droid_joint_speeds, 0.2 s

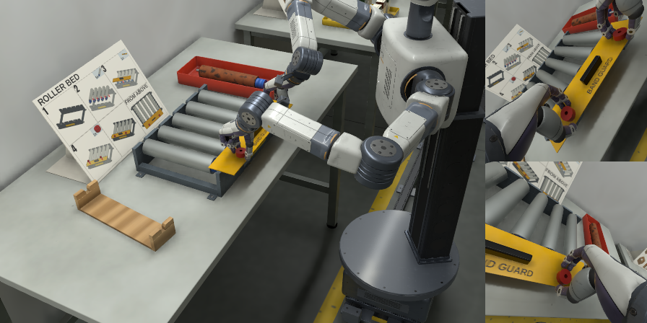R joints 121 3 -108 102 -86 98 -41, 469 11 109, 0 0 -100, 68 -73 0, 37, tips 15 21 125, 24 72 126, 6 73 125, -10 39 65, -21 39 59. L joints 92 53 -81 90 105 -67 -22, 593 217 109, -1 1 -100, -53 85 1, 37, tips 15 -21 124, 24 -72 125, 6 -72 125, -10 -41 65, -21 -39 60. Torso joints 572. Base. Camera 626 1477 1032, -2 -80 -60, -100 7 -5

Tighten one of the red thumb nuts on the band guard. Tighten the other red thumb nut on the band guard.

[-0.08, 0.51, 0.15, 0.65, -0.81, -0.59, -1.24, 0.62, 0.000, 0.000, 0.000, 0.000, 0.000, 0.000, 0.000, 0.000, 0.000, 0.000, 0.005, 0.004, 0.000, 0.000, 0.000, 0.26, 0.16, -0.32, 0.70, -1.28, 0.22, 2.52, 0.62, 0.000, 0.000, 0.000, 0.000, 0.000, 0.000, 0.000, 0.000, 0.000, 0.000, 0.000, 0.000, 0.000, 0.000, 0.000, 0.001, 0.000, 0.000, 0.00]
